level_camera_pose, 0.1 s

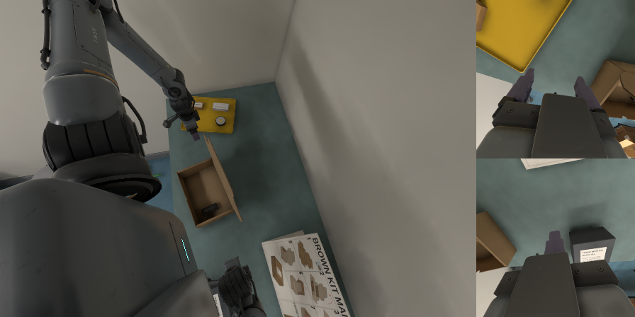R -7 770 -125, 0 100 0, 31 0 -95, 0. L -211 784 448, 0 100 -1, 41 -1 -91, 82. Base. Head 66 69. Camera 1702, 0 93 36, 100 0 0
R498692219500600500531500405000 L447696362500600499541499409082 B500500500 E500500

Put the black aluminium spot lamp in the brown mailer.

L457696374500600500541500409082 E499500
